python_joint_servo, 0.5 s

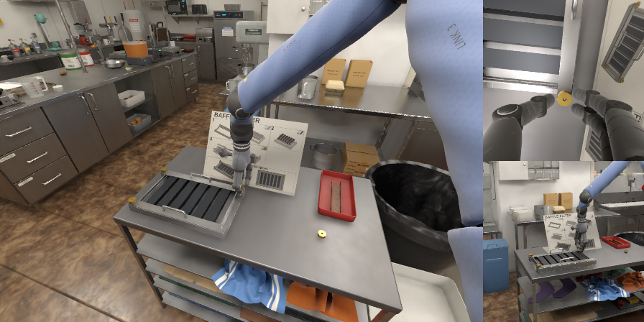R joints 126 15 -145 106 -40 23 -161, 764 -113 65, -1 0 -100, 90 -43 -1, 30, tips 0 -27 177, 15 25 178, -15 25 178. Torso joints 652. Head -9 35. Camera 144 -17 634, 80 -12 -58, -15 -99 0
arm.servo_j([2.200, 0.260, -2.536, 1.841, -0.691, 0.406, -2.809])
arm.gripper.move(0.030)
arm.move_thumb(0.000, -0.027, 0.177)
arm.move_index(0.015, 0.025, 0.178)
arm.move_middle(-0.015, 0.025, 0.178)
torso.move(0.652)
head.move(-0.154, 0.617)

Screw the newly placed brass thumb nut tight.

arm.servo_j([2.183, 0.276, -2.504, 1.833, -0.726, 0.401, -2.806])
arm.gripper.move(0.019)
arm.move_thumb(0.000, -0.021, 0.177)
arm.move_index(0.015, 0.021, 0.178)
arm.move_middle(-0.015, 0.020, 0.178)
